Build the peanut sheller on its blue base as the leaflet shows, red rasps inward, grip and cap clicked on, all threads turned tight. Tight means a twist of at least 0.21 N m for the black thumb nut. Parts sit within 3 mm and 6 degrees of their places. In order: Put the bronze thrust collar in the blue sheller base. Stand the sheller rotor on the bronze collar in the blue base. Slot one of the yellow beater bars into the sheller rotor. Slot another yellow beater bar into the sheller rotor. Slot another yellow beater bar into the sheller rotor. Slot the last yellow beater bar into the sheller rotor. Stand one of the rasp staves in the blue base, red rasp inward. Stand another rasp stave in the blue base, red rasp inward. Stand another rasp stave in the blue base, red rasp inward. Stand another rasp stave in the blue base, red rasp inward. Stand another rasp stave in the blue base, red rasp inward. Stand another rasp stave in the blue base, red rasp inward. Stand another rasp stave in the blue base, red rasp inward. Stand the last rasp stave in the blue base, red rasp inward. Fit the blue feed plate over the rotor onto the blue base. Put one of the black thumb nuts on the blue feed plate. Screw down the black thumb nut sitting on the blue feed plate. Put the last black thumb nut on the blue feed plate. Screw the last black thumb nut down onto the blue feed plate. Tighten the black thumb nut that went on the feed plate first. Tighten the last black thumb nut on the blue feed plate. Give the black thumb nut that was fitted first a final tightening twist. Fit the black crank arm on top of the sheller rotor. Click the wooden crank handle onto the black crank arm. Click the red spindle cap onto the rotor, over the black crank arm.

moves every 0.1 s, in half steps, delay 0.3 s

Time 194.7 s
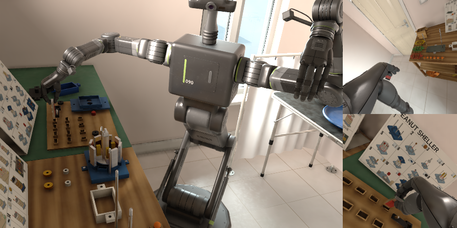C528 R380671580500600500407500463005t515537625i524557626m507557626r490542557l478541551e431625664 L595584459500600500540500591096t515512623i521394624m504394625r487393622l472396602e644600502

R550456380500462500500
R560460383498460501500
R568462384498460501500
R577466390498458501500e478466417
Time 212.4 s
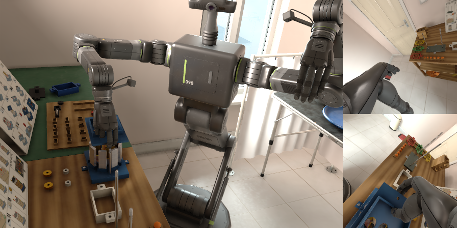C528 R458659494491596525535526410040t516519625i524574625m507573625r489543556l478541551e421605575 L596584459500600500540500591096t515512623i521394624m504394625r487393622l472396602e644600502

hold
R502506506493498504500t501532490m499485495
R505516509484496508500
R506518511487496506500
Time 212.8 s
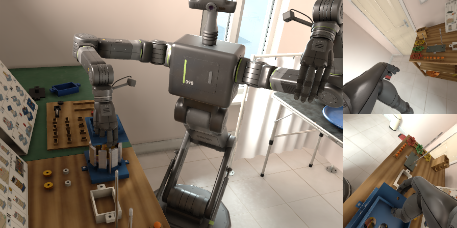C528 R458659495491597524535526410040t516519625i524574625m507573625r489543556l478541551e421605576 L596584459500600500540500591096t515512623i521394624m504394625r487393622l472396602e644600502

R503508508e495502510
R501502504e499498503
R498500501e500498500
R498498494e503498495
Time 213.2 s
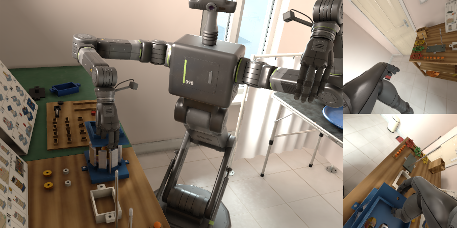C528 R458662496487598516536520409040t516519624i524574625m506573625r489543556l478541551e419607579 L596584459500600500540500591096t515512623i521394624m504394625r487393622l472396602e644600502

R494496489e505498490
R497498491506500498500e506498487
R499502496509500497500e506498487
R503504501511500496500
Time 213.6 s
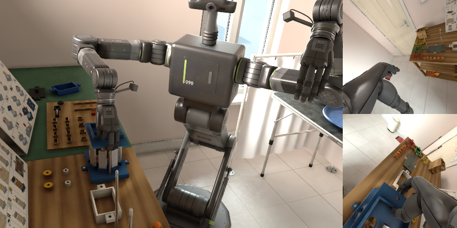C528 R458663495487598516536519409040t516519624i524574625m506573625r489543556l478541551e419607579 L596584459500600500540500591096t515512623i521394624m504394625r487393622l472396602e644599502

R503506503514500497500
hold
R501496504
hold
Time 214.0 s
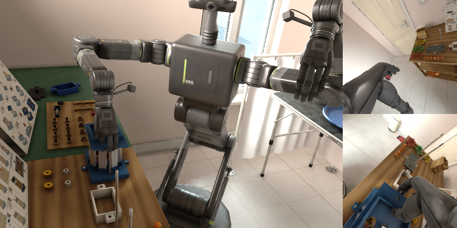C528 R458665494489597520536522410040t516519624i524574625m506573625r489543556l478541551e420607577 L595584459500600500540500591096t515512623i521394624m504394625r487393622l472396602e644599502

hold
hold
R499500503502500499500
R498506501504502499500
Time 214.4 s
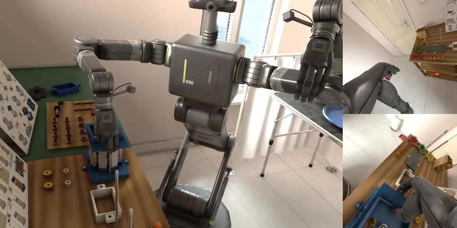C528 R458665495490597523537525410040t515519624i524574625m506573625r489543556l478541551e420607576 L596584459500600500540500591096t515512623i521394624m504394625r487393622l472396602e644599502

R499508503
R499506503
hold
hold
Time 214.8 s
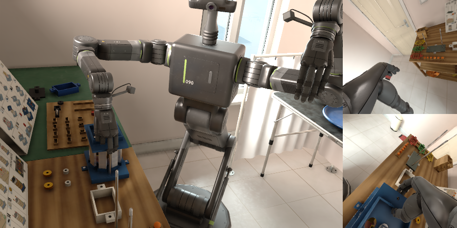C528 R458666495491597524537525410040t515519624i524574625m506573625r489543556l478541551e420608576 L596584459500600500540500591096t515512623i521394624m504394625r487393622l472396602e644599502

hold
R503502501
R503510501503498501500
R503512501
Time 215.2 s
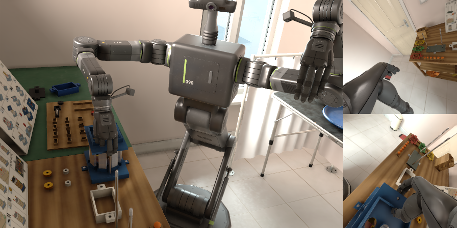C528 R458668495491597524536525410040t515519624i524574625m506573625r489543556l478541551e420609576 L596584459500600500540500591096t515512623i521394624m504394625r487393622l472396602e644599502

R501508502503496501500
R499504503503502501500
R499500503503508501500
R499498503503504501500
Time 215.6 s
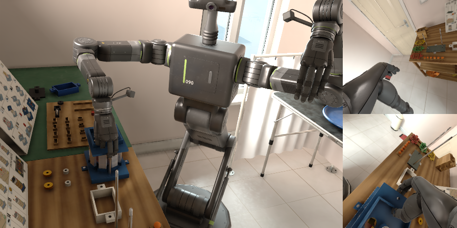C528 R458670494491597524537526411040t515519624i524574625m506573625r489543556l478541551e420610575 L596584459500600500540500591096t515512623i521394624m504394625r487393622l472396602e644599502

R501500504503496501500
R501500504
R501500502
R501498502500502500500
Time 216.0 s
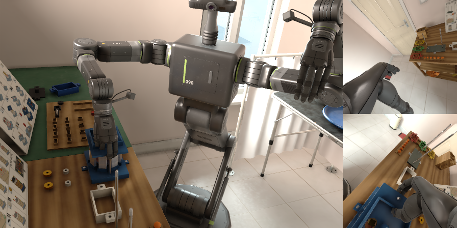C528 R458671494492597524535526410040t515519624i524574625m506573625r489543556l478541551e420610575 L596584459500600500540500591096t515512623i521394624m504394625r487393622l472396602e644599502

hold
hold
hold
R501498502500500500500t500517496i499491498m500492498
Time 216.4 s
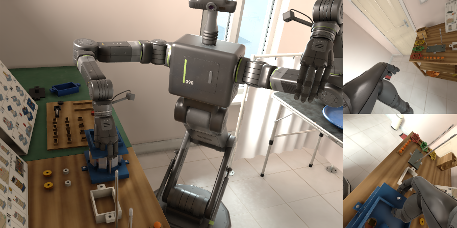C528 R458672495491597524536526410040t515519624i524574625m506573625r489543556l478541551e420611575 L596584459500600500540500591096t515512623i521394624m504394625r487393622l472396602e644599502

Rt501500500i500499500m500499500
Rt500499500i500501500m500501500
R499498503t500499500i500502500m500502500
Rt500499500i500502500m500502500
Rt500498500i500503500m500503500
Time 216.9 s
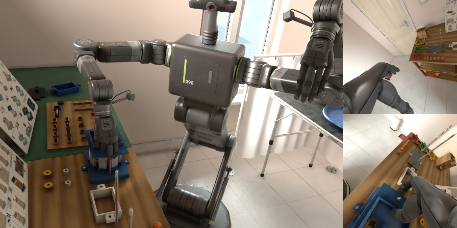C528 R458673495492597523536524410041t515518624i524574625m506574625r489543556l478541551e420611576 L596584459500600500540500591096t515512623i521394624m504394625r487393622l472396602e644599502

Rt500494500i500506500m500507500r500498503l500499503
Rt500496500i500505500m500505500r501497504
Rt500498500i500503500r500498506l501498506
hold
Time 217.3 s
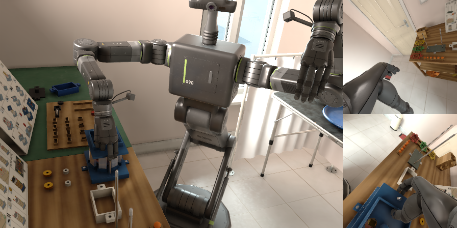C528 R458672495492597524536525410048t515515625i524577626m506577625r489543556l478541551e420611575 L596584459500600500540500591096t515512623i521394624m504394625r487393622l472396602e644599502

Rt500501500m500499500r500500502l501500503
Rr500500502l500500502
Rr500500502
Rr500500502l500500502
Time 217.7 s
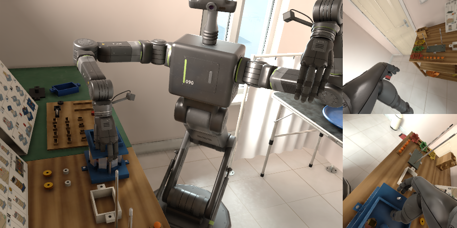C528 R458673495492597524536525410055t515512625i524581626m506581625r490540562l478539557e420611575 L596584459500600500540500591096t515512623i521394624m504394625r487393622l472396602e644599502

Rr500500502
Rr500500502l501500501
R499480503
R499450503e501476502
R494422515498502501500e496464514
R486410534497506499500e488460538
R474418566495514497500t500505500i500495500m500495500
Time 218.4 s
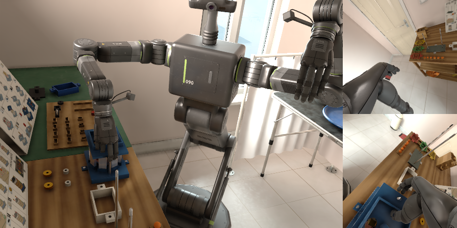C528 R458672495492597524536525410054t515512625i524581626m506581625r490540566l479539559e420611575 L596584459500600500540500591096t515512623i521394624m504394625r487393622l472396602e644599502

R461438598490522497500
R452468620489528498500t500505500i500495500
R446486628486532496500t500503500i500498500
R447506630489532498500t501509499i499495500m500495499r500500498l500500498
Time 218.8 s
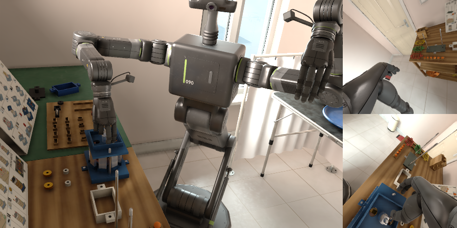C528 R456655501493597522532523408052t515513625i524580626m506580626r490540566l479539559e418603583 L596584459500600500540500591096t515512623i521394624m504394625r487393622l472396602e644599502

R449522629489530498500t500501500i500499500m500499500r500500501l500499500
R451538624489528499500r500500501l500500501
R454552619489528499500m500502500r500500501
R457566610490526501500i500501500
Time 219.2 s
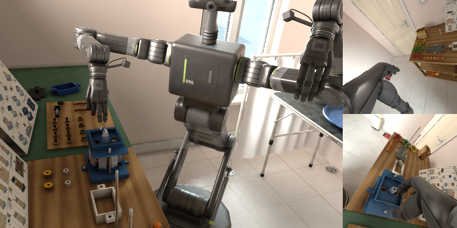C528 R446652525499599514512514402041t515519624i524575626m506575625r490540566l479539559e412607614 L595584459500600500540500591096t515512623i521394624m504394625r487393622l472396602e644599502

R460582600490524501500m500501500e569540635 Le500498500
R467596585492520501500e564528609
R477604563494514502500e550516572
R484602541498510501500e530504538
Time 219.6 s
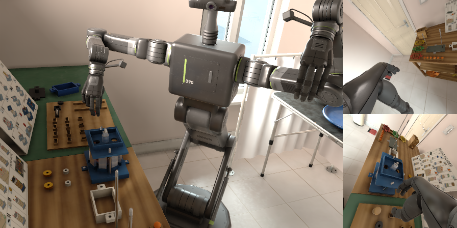C528 R437662549501600505493505400041t515519625i524575626m506575625r490540566l479539560e420617647 L595584459500600500540500591096t515512623i521394624m504394625r487393622l472396602e644599502

R491584518
R496556506
R498530501
R500512500
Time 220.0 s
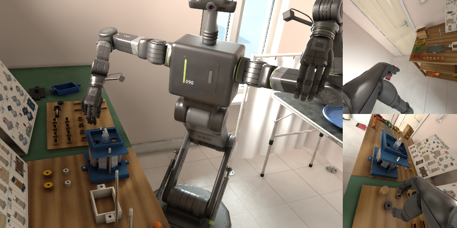C528 R432683563500600500481500402042t515519625i524575626m506575625r490540566l479539560e431621664 L596584460500600500540500592096t515512623i521394624m504394625r487393622l472396602e644599502

R499504498
R499502498
hold
hold
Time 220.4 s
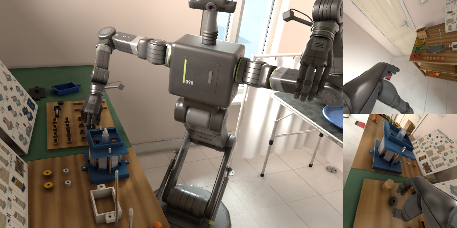C528 R431691564501600500481500402042t515519625i524575626m506575625r490540566l479539560e430620663 L596584459500600500540500591096t515512623i521394624m504394625r487393622l472396602e644599502

R499498498498500501500
hold
hold
hold
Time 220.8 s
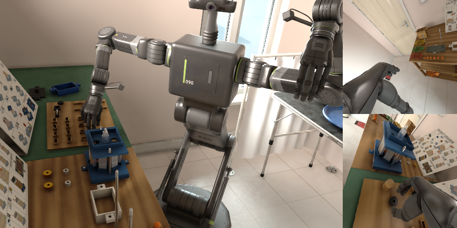C528 R431691564500600500481500402042t515519625i524575626m506575625r490540566l479539560e430620662 L596584459500600500540500591096t515512623i521394624m504394625r487393622l472396602e644599502

R500500500
R500510500
R501526497503500501500
R499536496
R499532496
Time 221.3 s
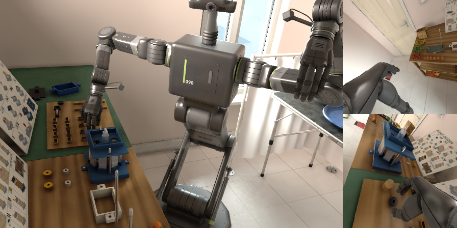C528 R431691564500600499481499402042t515519625i524575626m506575625r490540566l479539560e430620663 L596584459500600500540500591096t515512623i521394624m504394625r487393622l472396602e644599502

R500520500
hold
hold
R500500500
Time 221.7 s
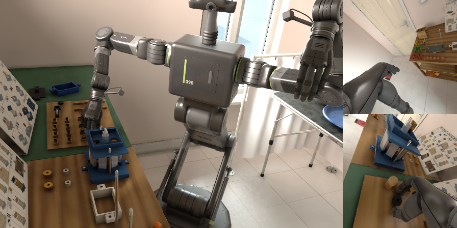C528 R431698563500600501481500402042t515519625i524575626m506575625r490540566l479539560e428620660 L596584459500600500540500591096t515512623i521394624m504394625r487393622l472396602e644599502

Rt500506500i500495500m500495500
hold
Ri500494500m500495500
Rt500505500i500494500m500495500
Rt500505500i500494500m500495500
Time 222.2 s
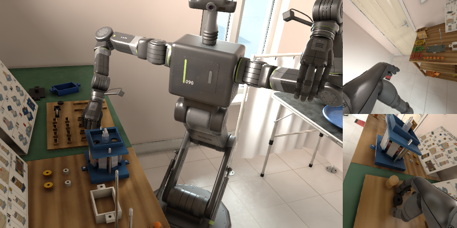C528 R431698564500600500481500402041t515519625i524575626m506575625r490540566l479539560e427620659 L596584459500600500540500591096t515512623i521394624m504394625r487393622l472396602e644599502

Rt500505500i500493500m500495500
Rt500505500i500492499m500495500
Rt500500499i500492499m500500499
Rt500502499i500497499m500499499
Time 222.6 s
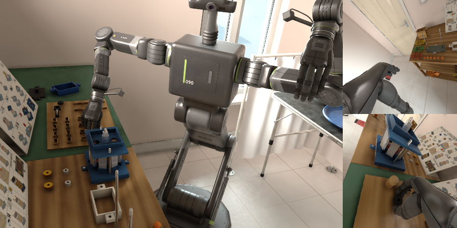C528 R431698563500600500481500402028t515526625i524570626m506568625r490540566l479539560e427620659 L596584459500600500540500591096t515512623i521394624m504394625r487393622l472396602e644599502

Rt500510497i499495498m500495498r500500499l500500499
Rt502520495i498492498m500491498r500500497l500500497
Rt502524493i498489497m499489497l501500497
Rm499489496r500500497
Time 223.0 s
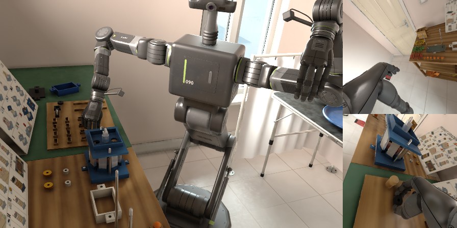C528 R431698564500600500481500402025t515526625i524564626m506566625r490540566l479539560e427620659 L596584459500600500540500591096t515512623i521394624m504394625r487393622l472396602e644599502

Ri498489496r500500497l501501498
Rl501500498
Rr500500497l500500498
Rr500500497l500500498
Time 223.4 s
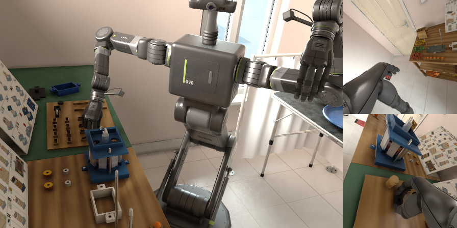C528 R431698564500600500481500402021t515529624i524564626m506565626r490540563l479539557e427620659 L596584459500600500540500591096t515512623i521394624m504394625r487393622l472396602e644599502

R499494498
R501466496r500501497l500501498
R503430490500502500500
R509400476500510500500
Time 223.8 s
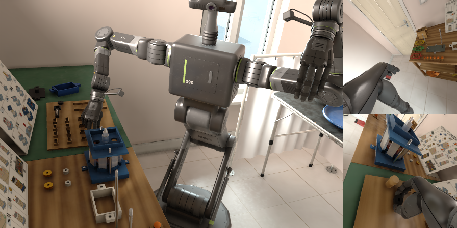C528 R431698564500600500481500402021t515529624i524564625m506565625r490540560l479540555e427620659 L596584459500600500540500591096t515512623i521394624m504394625r487393622l472396602e644599502

R516388461500516500500m500489495r500501499l500501498
R526388439500524500500
R531398422500532500500
R534412408500538500500i499490497r500501499
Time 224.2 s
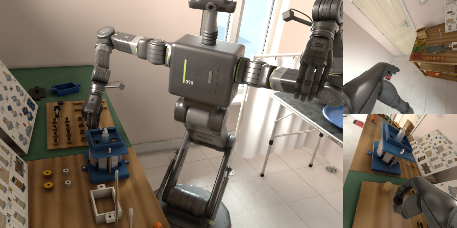C528 R432686562500600500478500402021t515529624i524564625m506565625r490541557l478541553e428620661 L595584459500600500540500591096t515512623i521394624m504394625r487393622l472396602e644599502

R538422401500540500500
R544432392500544500500e456438314 Le500502500
R546442387500546500500e480426304
R546454385500548500500e506432306
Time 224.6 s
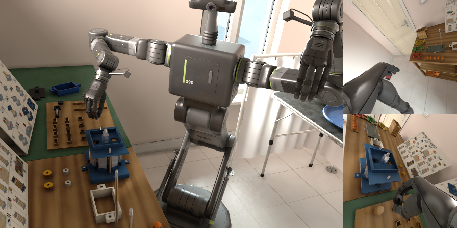C528 R437665547500600500458500409021t515529624i524564625m506565625r490542557l478542551e418617643 L596584459500600500540500591096t515512623i521394624m504394625r487393622l472396602e644599502

R549468384500550500500e529448311
R551484382500550500500e552462316
R551498382500550500500
R543526397500544500500
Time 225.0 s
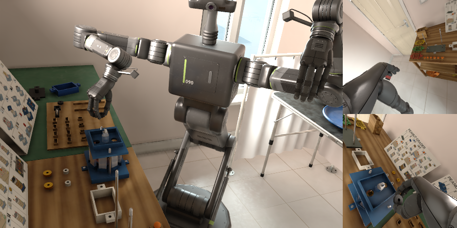C528 R446653525500600500432500427021t515529624i524564625m506565625r490542556l478542551e413604605 L595584459500600500540500591096t515512623i521394624m504394625r487393622l472396602e644599502

R535544416498536501500
R521556449498522501500
R509550478498510501500
R501534497
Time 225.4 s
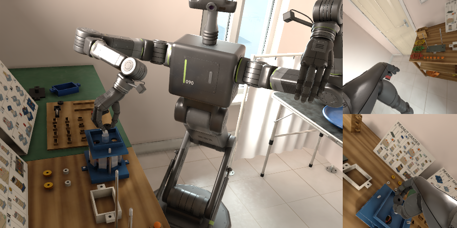C528 R456653501501600501411501454021t515529624i525564625m506565625r490542556l478542551e424599571 L596585459500600500540500591096t515512623i521394624m504394625r487393622l472396602e644599502

R499516503
R499504503
R499502503
R499502503
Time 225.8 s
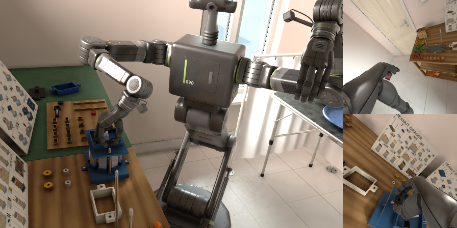C528 R459664494500600501407501464021t515529624i525564625m506565625r490542556l478542551e430604561 L596584459500600500540500591096t515512623i521394624m504394625r487393622l472396602e644599502

hold
hold
R499498503
hold
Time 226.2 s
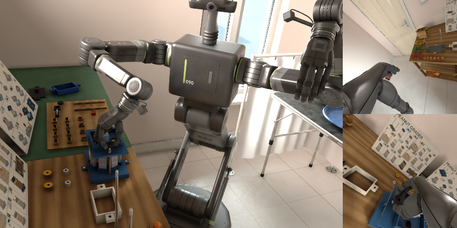C528 R459665494500600501407500464021t515529624i525564625m506565625r490542556l478542551e430605561 L596584459500600500540500591096t515512623i521394624m504394625r487393622l472396602e644599502

hold
R501502502503500501500
R503504501505500503500
R503506501505498503500
R501504502e503496497
R497504503e502494499
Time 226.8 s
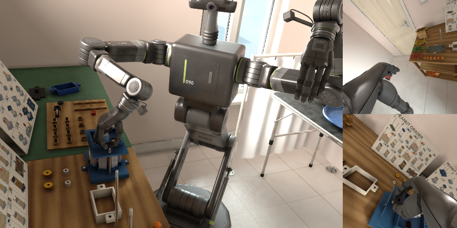C528 R459665494500600501407500464021t515529624i525564625m506565625r490542556l478542551e430605561 L596584459500600500540500591096t515512623i521394624m504394625r487393622l472396602e644599502

R495502504
R495504504
R495506504
R499506503
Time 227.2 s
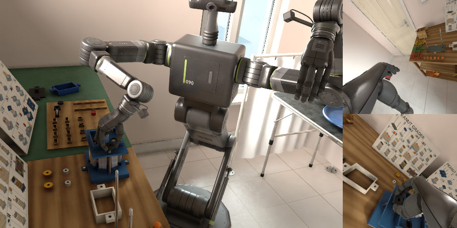C528 R459666494499600504407500463021t515529624i525564625m506565625r490542556l478542551e431605560 L596584459500600500540500591096t515512623i521394624m504394625r487393622l472396602e644599502

R501508502
R501506502
hold
Rm500488495r499501500
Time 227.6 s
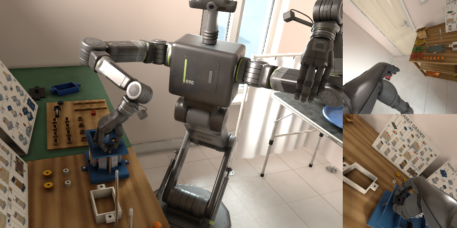C528 R458668494499600503407500463021t515529624i525563625m506565625r490542556l478542551e431605560 L596584459500600500540500591096t515512623i521394624m504394625r487393622l472396602e644599502

hold
hold
R499502503
R499506503
hold
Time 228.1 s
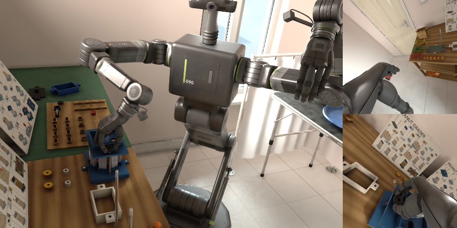C528 R459669494499600503407500463021t515529624i525563625m507565625r490543556l478542551e431606560 L596584459500600500540500591096t515512623i521394624m504394625r487393622l472396602e644599502

hold
Rt502517495i498493498m499491496
Rt500506499i499498500m500497499
Rt500499500i500501500m500501500
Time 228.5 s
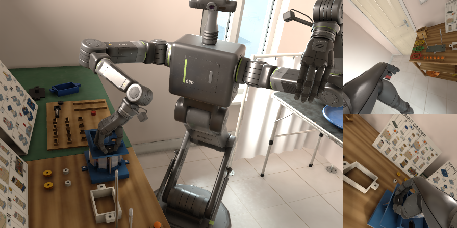C528 R459669494499600503407500463021t515529624i525563625m507565625r490543556l478542551e431606560 L596584459500600500540500591096t515512623i521394624m504394625r487393622l472396602e644599502

Rt500499500
Rt500498500i500502500m500502500
Rt500498500i500502500m500502500
Rt500496500i500504500m500504500
Rt500497500m500502500
Rr500499504l500499501
Rl501498505
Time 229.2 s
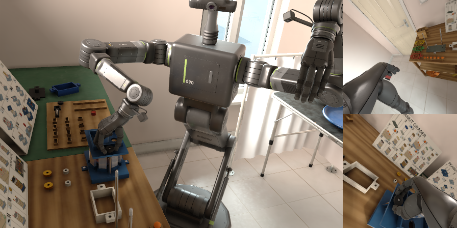C528 R459670494499600504407500463027t515526625i524567625m507568625r490543556l478542551e431606560 L596585459500600500540500591096t515512623i521394624m504394625r487393622l472396602e644599502

Rr500498507l500499504
Rt500501500i499500500l500499503
R497498503r500500503l501498503
R485496507496500499500r500500502l501498503
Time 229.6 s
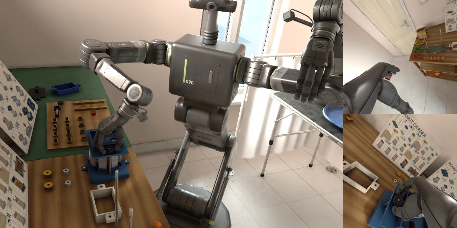C528 R459670494499600503407500463032t515523625i525569625m507570625r490542560l478540554e431606560 L596584459500600500540500591096t515512623i521394624m504394625r487393622l472396602e644599502

R477496508493500498500r500500502
R490496482495502497500
R509496459t499503499l500501501
R531498473t500506499r500500501
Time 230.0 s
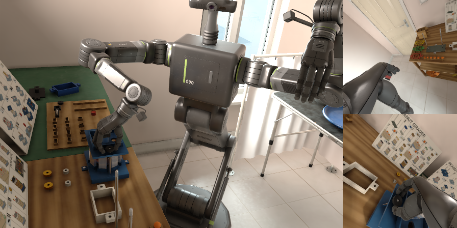C528 R457669494499600502407500463032t516522625i524569625m507570625r490541564l479538557e430606561 L596585459500600500540500591096t515512623i521394624m504394625r487393622l472396602e644599502

R536498507t501507499
R518498540t500502500l501500501
R488496553t501500500e473494532
R466500537t500499500m499495499e472494535
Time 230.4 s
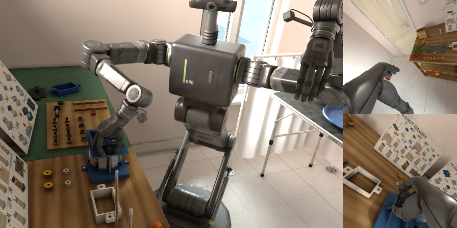C528 R460669489500600501407500464031t515523624i524569625m507570625r490541566l478539559e432607558 L596585458500600500540500591096t515512623i521394624m504394625r487393622l472396602e644599502

R462500506m499494499e484498520
R483498468m499498500e509500489
R510498448500500500500e528502465
R531498466m500501500e527500468
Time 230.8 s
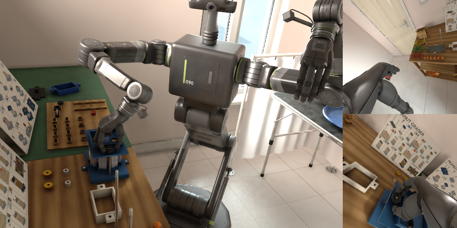C528 R458669496500600500407500464031t515524624i524571626m507570625r490541566l479539559e429606562 L596584459500600500540500591096t515512623i521394624m504394625r487393622l472396602e644599502

R535500505t504506500
R516500541t501502500
R488496553
R466498537m499494499
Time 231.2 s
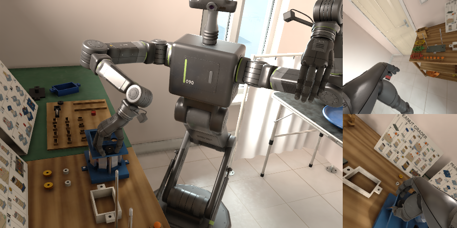C528 R460669489500600501407500464032t514523624i524570625m506569625r490541566l479539559e432607558 L596585458500600500540500591096t515512623i521394624m504394625r487393622l472396602e644599502

R461500505t500499500
R483500468
R510500448
R531500468t503505500m500501500e530496464
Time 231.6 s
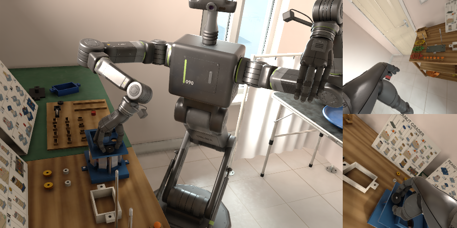C528 R458669496500600500407500464031t515524624i524571626m506570625r490541566l479539559e429607562 L595584459500600500540500591096t515512623i521394624m504394625r487393622l472396602e644599502

R535498505t503506499
R516496541t501502500
R488496553
R466500537t500499500m499494499
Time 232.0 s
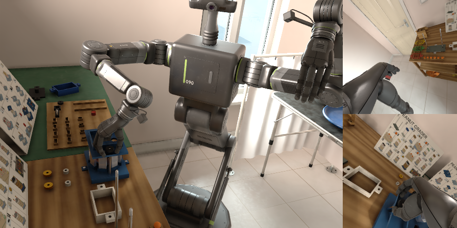C528 R460670489500600501407500464032t515523625i524570625m506569625r490541566l479539559e432607558 L596585458500600500540500592096t515512623i521394624m504394625r487393622l472396602e644599502

R461500505m500494499
R483500468
R510498448m500500499
R531498468t503505500m500501500
